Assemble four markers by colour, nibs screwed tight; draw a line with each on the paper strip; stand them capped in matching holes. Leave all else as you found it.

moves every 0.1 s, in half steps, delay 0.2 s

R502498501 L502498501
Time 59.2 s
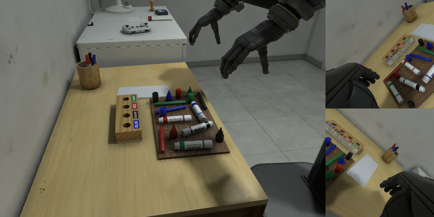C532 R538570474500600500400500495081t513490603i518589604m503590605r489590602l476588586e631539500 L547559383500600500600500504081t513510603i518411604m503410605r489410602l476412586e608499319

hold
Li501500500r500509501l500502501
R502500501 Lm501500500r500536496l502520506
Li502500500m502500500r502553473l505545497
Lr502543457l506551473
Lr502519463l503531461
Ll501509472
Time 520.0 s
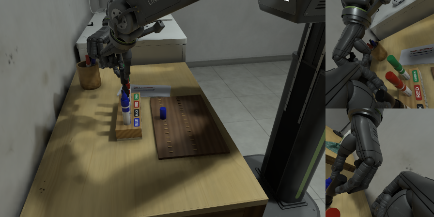C532 R455568415491592462456462419000t518537567i515540605m505536563r492534556l481532550e507495499 L472570404504600502564499424014t513474605i520447605m505448605r491465547l482465543e539497343

L502516501
hold
L504502502
L504500502i499505498m500504499r500499500
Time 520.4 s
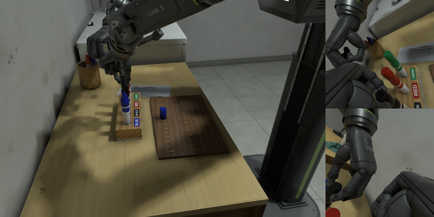C532 R455568415491592462456462419000t518537567i515540605m505536563r492534556l481532550e507495499 L471575404505600503564499423014t513474605i520447605m505448605r491465547l482465543e538501344

hold
hold
hold
Lt501496499i500502499m500502499
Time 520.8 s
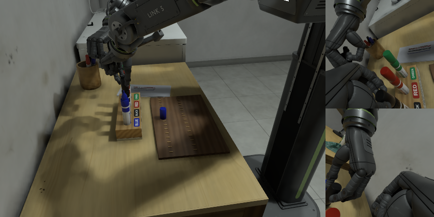C532 R455568415491592462456462419000t518537567i515540605m505536563r492534556l481532550e507495499 L471576404505600503564499424014t513474605i520447605m505448606r491464547l482465543e538501344

Lt500499500i500500501m500500499
Lt500501500i500499500m500499500
Lt500502500i500499500m500498500
Li500498499m500498500
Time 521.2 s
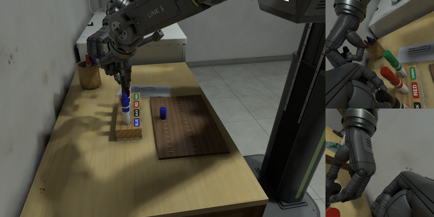C532 R455568415491592462456462419000t518537567i515540605m505536563r492534556l481532550e507495499 L471576404505600503564499424016t513475605i520446605m505448605r491464547l482465543e538501344

Lt500503500i500497500m500497500
Lt500506500i500494500m500493500r500502502l500500502
Lt500505500r500501503l500501503
Lr500502505l500502505
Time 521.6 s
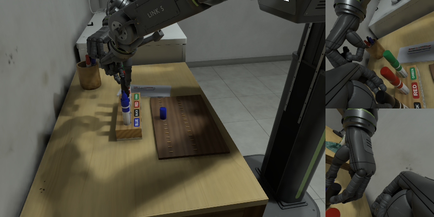C532 R455568415491592462456462419000t518537567i515540605m505536563r492534556l481532550e507495499 L471576404505600503564499424022t513478605i520444605m505444605r491464547l482465543e538501344

Lm500499500r500500504
Lr500500502l500500502
Lr500500502l501500501
L502492501l501500501
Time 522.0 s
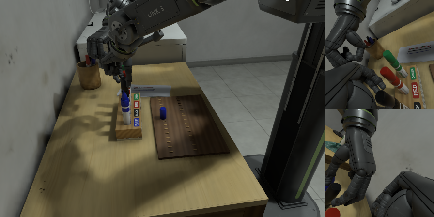C532 R455568415491592462456462419000t518537567i515540605m505536563r492534556l481532550e507495499 L471576404505600503564499424030t513482605i520439605m505439605r491466552l481467548e538501344

L502480501r500500502
L510466503500508500500l500500502
L524454506499522502500r500500501
R513498496 L549464509499540502500e514496482
R531496484 L579492513498558504500r500501501
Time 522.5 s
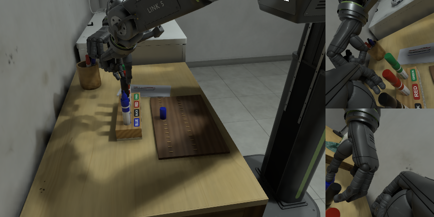C532 R455568415491592462456462419000t518537567i515540605m505536563r492534556l481532550e507495499 L472572404505600503563499422030t513482605i520439605m505439605r492466555l482467550e539500344

R557498468 L602532521500570504500
R580500453 L612568522500576504500
R583504452 L604592522500574504500e509570496
R566504464 L583602518500570504500e502574510
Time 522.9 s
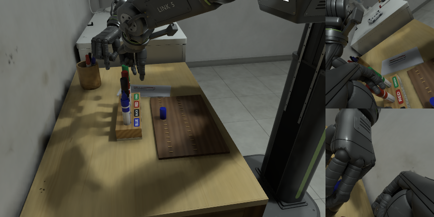C532 R459568412491592463455462419000t518537567i515540605m505536563r492534556l481532550e507497501 L482571406503600500539499408030t513482605i520439605m505439605r492466556l482467550e542501339

R540504478 L558590514501558503500e494566520
R521504490 L534568508501544503500e494554521
L518542505502528501500e493536519
hold
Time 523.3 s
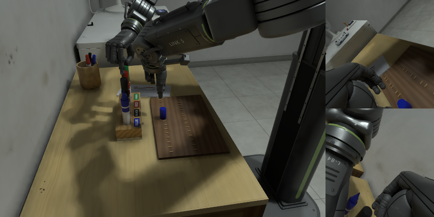C532 R471569405490592463455463419000t518537567i515540605m505536563r492534556l481532550e508510507 L498588409500600500496500400030t513482605i520439605m505439605r492467556l482467550e543513339

hold
L502500501
hold
hold
hold
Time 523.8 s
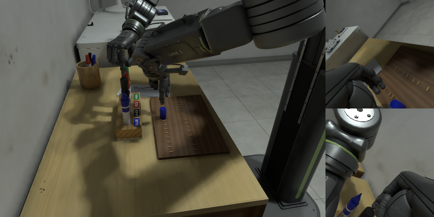C532 R471569405491592462455462419000t518537567i515540605m505536563r492534556l481532550e508511507 L499592410500600500487500401030t513482605i520439605m505439605r492467556l482467550e542517341

hold
L500498500
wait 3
R504502502 L503512499
R504506502 L501528498499502502500
R504512502 L501548498
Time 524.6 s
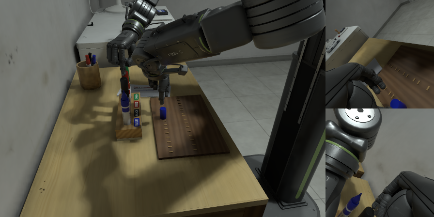C532 R471569405491592462455462419000t518537567i515540605m505536563r492534556l481532550e508511507 L499592410500600500487500401030t513482605i520439605m505439605r492467556l482467550e542517341

R502516501 L501558498
R502520501 L503552499498502499500
R502522501 L502538501
R504524502i499500500 L502522501
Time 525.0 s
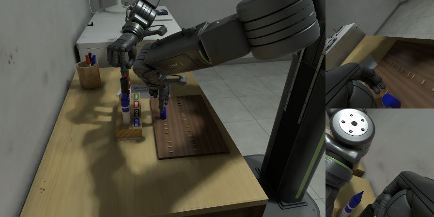C532 R472571405491592462455462419000t518537567i515540605m505536563r492534556l481532550e509513507 L498599409500600500486500401030t513482605i520439605m505439605r492467556l482467550e542522343

R504528502i499500500
R502530501i500495498
R502532501i501492498
Ri501490497
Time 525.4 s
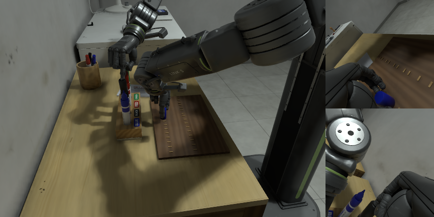C532 R472572405490592461456461419000t518537567i513547607m505536563r492534556l481532550e509515507 L499604409500600499485499401030t513482605i520439605m505439605r492467556l482467550e542525345

Ri502489497
R498530499i502488496
Ri502488496
Ri502487496
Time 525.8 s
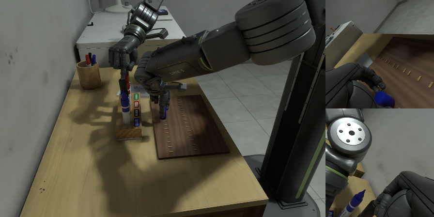C532 R472572405490591460456460419000t518537567i513547606m505536563r492534556l481532550e509516507 L499604409500600499485499401030t513482605i520439605m505439605r492467556l482467550e542525346

Ri502486495
hold
Ri502488496
Ri502487495 L496500498
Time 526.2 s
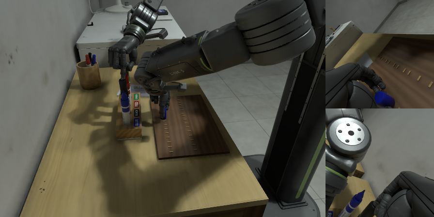C532 R472572405490591460456460420000t518537567i514545606m505536563r492534556l481532550e509516507 L499604409500600499485499401030t513482605i520439605m505439605r492467556l482467550e542525346

Ri502486495
Ri503486495 L496500498
Ri503485494
Ri502486494
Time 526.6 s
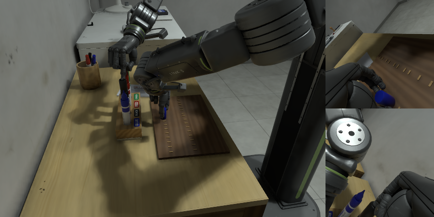C532 R472572405490591460456460419000t518537567i514544606m505536563r492534556l481532550e509516507 L499604409500600499485499401030t513482605i520439605m505439605r492467556l482467550e542525346

R502532501i500488495
Ri501488495
hold
Ri502488495
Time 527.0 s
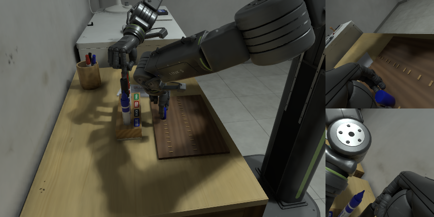C532 R472572405490591460456460419000t518537567i515540604m505536563r492534556l481532550e509515507 L498604409500600499485499401030t513482605i520439605m505439605r492467556l482467550e542525346

hold
hold
Ri501491496
hold
hold
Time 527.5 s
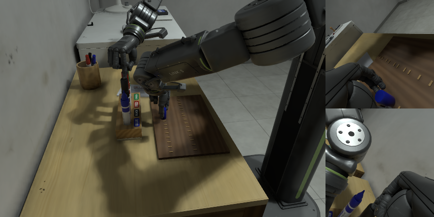C532 R472572405490591461456460419000t518537567i516538604m505536563r492534556l481532550e509515506 L498604409500600499485499401030t513482605i520439605m505439605r492467556l482467550e542525346

hold
L498502499
Ri499493497 Lt500496500i500502500m500503500
Ri499492496 Lt500494500i500504500m500505500
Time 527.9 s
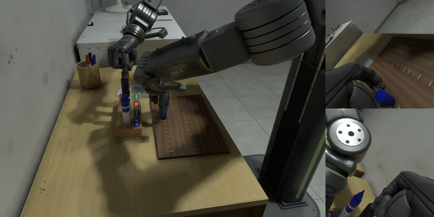C532 R472572405490591461456461419000t518537568i517537604m505536563r492534556l481532550e509515506 L498604409500600499485499401030t513482605i520439605m505439605r492467556l482467550e542525346

Ri499493497 Lt500494500i500504500m500505500
Lt499495500i500504500m500506500
Ri500493496 Lt499495500i500504500m500506500
Ri501492496 Lt500495500i500504500m500506500
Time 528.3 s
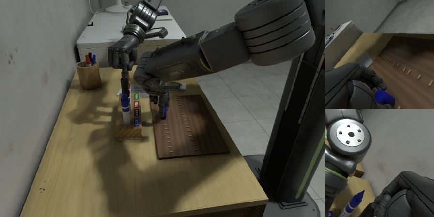C532 R472572405490591461456461419000t518537567i517539604m505536563r492534556l481532550e509515506 L498604409500600499485499401023t513478605i520442605m505443605r492467556l482467550e542525346

Ri502492496 Lt500500499i500505500m500501499
Ri501492496 Lt500500499i500505500m500500499
Ri501492496 Lt500493498i499500499m500504498
Lt501487497i499501499m500506498r500500498l501500498
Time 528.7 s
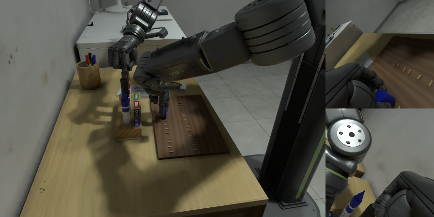C532 R472572405490591461456460419000t518537567i515539604m505536563r492534556l481532550e509515506 L498604409500600499485499401016t513476605i520447605m506447606r492467556l482467550e542525346

L498498499t501489498
R501526503 L498490499500498500500r500500497l501500498
R500516504i501493497 L496476498500496500500i499504499m499506498l500500498e498478490
R498502508 L487450491500490500500r500500498l500500498e501462480
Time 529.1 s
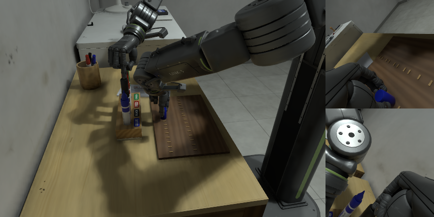C532 R472572405490591461456460419000t518537567i515539604m505536563r492534556l481532550e509515506 L498604409500600499485499401014t513474605i520447605m506447605r492467555l482467549e542525346

R497486514 L475424483502482501500e506448471
R498476526i501493497 L457400469502472501500r500500498l500500498e507440470
R499470533 L440386458500466500500
R500478536i499503502 L428382447500464500500r500499498l500499498
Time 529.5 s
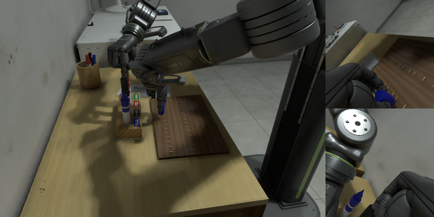C532 R471572406491592462456462419000t518537567i515537603m505536563r492534556l481532550e509513507 L497599408500600499489499401014t513474605i520447605m505448606r492467552l482467547e542520343

R500488531i499505502 L421388444500468500500
R500498522 L421406444500476500500
R501500512i499504502 L427428449500484500500t500490497m500506498r500499499l500499499
Ri500502501 L445452463500490500500t500489497m500507498e485484517
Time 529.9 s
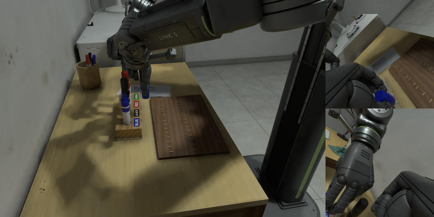C532 R471568411490592462456462419000t518537567i515536603m505536563r492534556l481532550e509508512 L485578399500600500510500401014t513474605i520447605m505448606r492466550l482466545e543510338

L465474476r500499499l500499499e485490517
Ri500501501 L482488486m500507497r500499499
Lr500499499
hold
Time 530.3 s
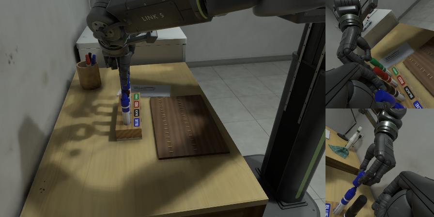C532 R470568413491592462455462419000t518537567i515539604m505536563r492534556l481532550e509507513 L474568392500600500518500402014t512474605i520447605m505448606r492465549l482465544e542506340

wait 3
L504500502
L505500503
hold
L505500503
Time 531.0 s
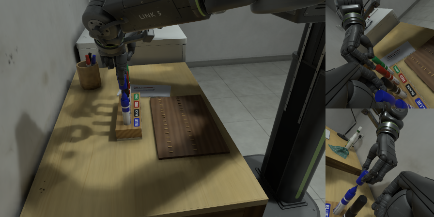C532 R470568413491592462455462419000t518537567i515539604m505536563r492534556l481532550e509507513 L473568391500600500518500402014t512474605i520447605m505448606r492464548l482465543e541506341

hold
L504498502
hold
hold
L502504501
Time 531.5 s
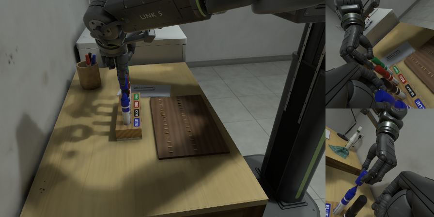C532 R470568413491592462455462419000t518537567i515539604m505536563r492534556l481532550e509507513 L473568392500600500518500402014t512474605i520447605m505448606r492464548l482465543e541506340

L502510501
L501518503497500501500
L501526503
L501530503
L502530501499500502500
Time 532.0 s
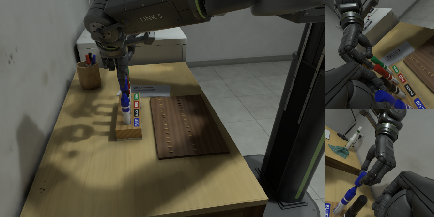C532 R470568413491592462455462419000t518537567i515539604m505536563r492534556l481532550e509507513 L473569392500600500518500402014t512474605i520447605m505448606r492464548l482465543e541507341

L502524501
L502516501
L502508501
hold
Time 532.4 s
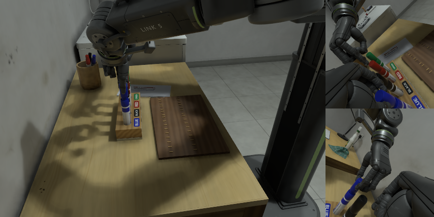C532 R470568413491592462455462419000t518537567i515539604m505536563r492534556l481532550e509507513 L473574392499600499518499402014t512474605i520447605m505448606r492464548l482465543e541510342

hold
hold
Lt499492498i500503499m500506497r500500499
Lt500497499i500501499m500502499
Lt500501500i500499500m500499500r500500501
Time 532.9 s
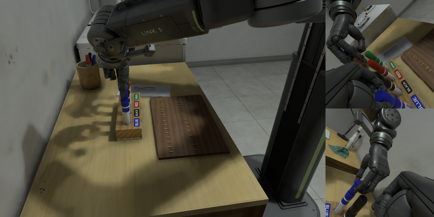C532 R470568413491592462455462419000t518537567i515539604m505536563r492534556l481532550e509507513 L473576392499600499518499402014t512474605i520447605m505448606r492464548l482465543e541510342

Li500498500m500499500r500500501
Lt500501500i500498500m500498500
Lt500502500i500497500m500498500
Lt500506500i500494501m500494500r500500501l500500501
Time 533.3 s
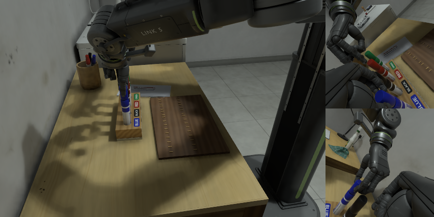C532 R470568413491592462455462419000t518537567i515539604m505536563r492534556l481532550e509507513 L473576392499600499518499402017t512476605i520446605m506446606r492464548l482465543e541510342

Lt500507500i500494501m500493500r500500503
Li500497500l501502503
Lt500502500r500502505l500501502
Lr500502503l500502504
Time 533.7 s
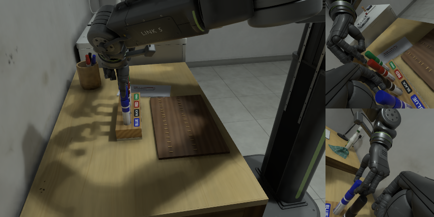C532 R470568413491592462455462419000t518537567i515539604m505536563r492534556l481532550e509507513 L473576392499600499518499402028t512481605i520440606m506441606r492464549l481465544e541510342

Lm500500499r500501503
L502496501l501501503
L502488501r500500502
L504476500500498500500
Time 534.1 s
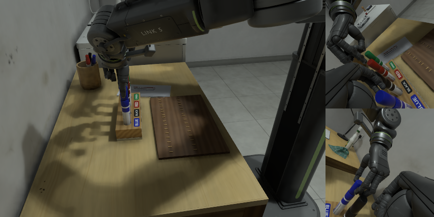C532 R470568413491592462455462419000t518537567i515539604m505536563r492534556l481532550e509507513 L473576392499600499518499402031t512483605i520440605m506438606r492466554l482467548e541510342

L508460497500488500500
R504498497 L518452491500472500500e521460468
R507498477 L537458476500448500500e544442444
R509496451 L559474459500428500500e568436429
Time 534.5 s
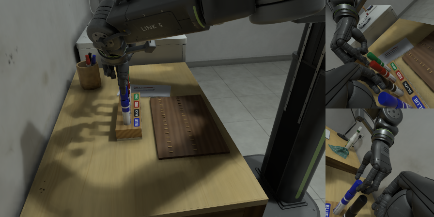C532 R470568413491592462455462419000t518537567i515539604m505536563r492534556l481532550e509507513 L473573392499600499519499402031t512483605i520440605m506438605r492466555l482468550e541509341

R514498420 L586494441500414500500e589432422
R517500401 L606510429503408499500e609454419
R515506409 L618524423504406500500e621484422
R511508434 L618528428507406499500
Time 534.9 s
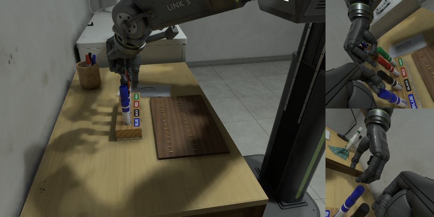C532 R471567408491592462456462419000t518537567i515539604m505536563r492534556l481532550e508509507 L479567387499600497548498412031t512483605i520439605m506438605r492466556l482468550e552498329

R508506463 L603528438504408500500
L584522451502412501500
L554516465499426502500
L532510478499446502500
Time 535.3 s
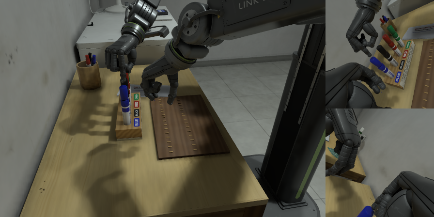C532 R473569393491592463456463419000t518537567i515539604m505536563r492534556l481532550e507513497 L501572372500600500590500456031t512483605i520439605m506438605r492466556l482468550e573498317

L514504489500468500500
hold
hold
hold
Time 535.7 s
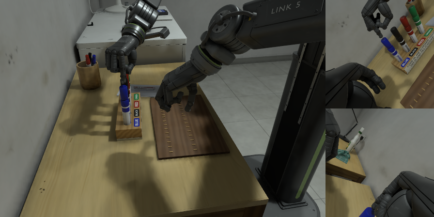C532 R473569393491592463455462419000t518537567i515539604m505536563r492534556l481532550e507514496 L508574368499600500599501490031t512483605i520439605m506438605r492466556l482468550e581503314

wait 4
R503498504
hold
hold
hold
R501502503
R500506504
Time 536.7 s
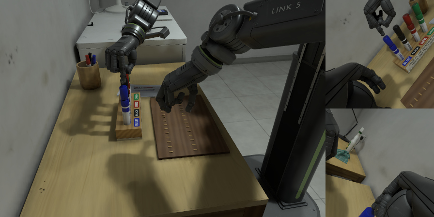C532 R473569393491592463455462419000t518537567i515539604m505536563r492534556l481532550e507514496 L508574367500600501600500492031t512483605i520439605m506438605r492466556l482468550e581503314

R500512504
R502518505
R503520504
R503522504
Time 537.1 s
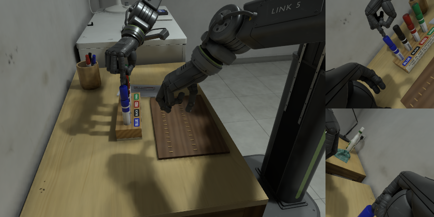C532 R473570393491592463455462419000t518537567i515539604m505536563r492534556l481532550e508514496 L508574367500600501600500492031t512483605i520439605m506438605r492466556l482468550e581503314

R503524504
R501528503i499502501
R501530503
R499532502i500498500
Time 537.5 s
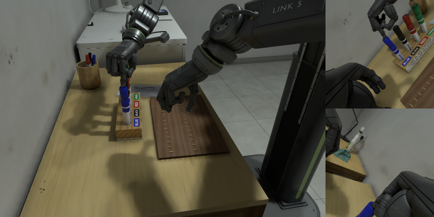C532 R473572393490592462456462419000t518537567i515541605m505536563r492534556l481532550e508517496 L508574368500600500600500492031t512483605i520439605m506438605r492466556l482468550e581503314

Ri501493498
Ri501492498
R500530500i501494498
Ri501493498
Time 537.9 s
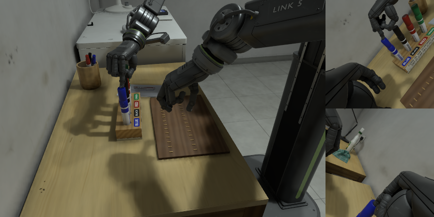C532 R473572393490591461456460419000t518537567i513546606m505536563r492534556l481532550e508518496 L509574368500600500600500492031t512483605i520439605m506438605r492466556l482468550e580503315

R500530500504502497500i501492498
Ri501492498
Ri501491497
R499530502i502490497
R499526502i502489496
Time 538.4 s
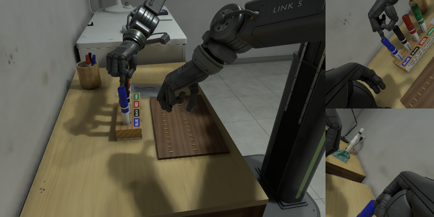C532 R473572393489591460456460420000t518537567i514546606m505536563r492534556l481532550e508519496 L509574368500600500600500492031t512483605i520439605m506438605r492466556l482468550e580503315

R501518503
R501502507i501491497
R503484517505502498500i501493497
R509470540505506498500
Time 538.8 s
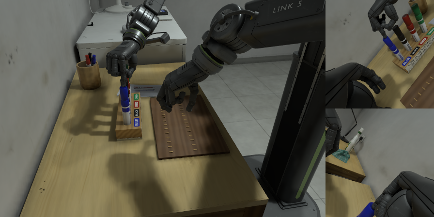C532 R473572393490591461456460420000t518537567i515539604m505536563r492534556l481532550e508518497 L508574368500600500600500492031t512483605i520439605m506438605r492466556l482468550e580503315

R516462574508514497500i501494497
R525468605513522496500i499503501 L504496505499500502500
R528484629517530493500i499506503e523486604
R528500642520532492500i499507503
